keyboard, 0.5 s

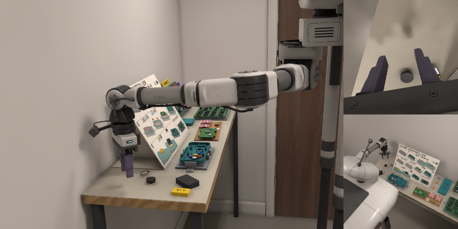R -159 426 1006, 0 100 0, -39 0 92, 44. Base. Camera 483, -1 25 97, 100 6 0

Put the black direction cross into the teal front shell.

> d66 f21 w28 q18
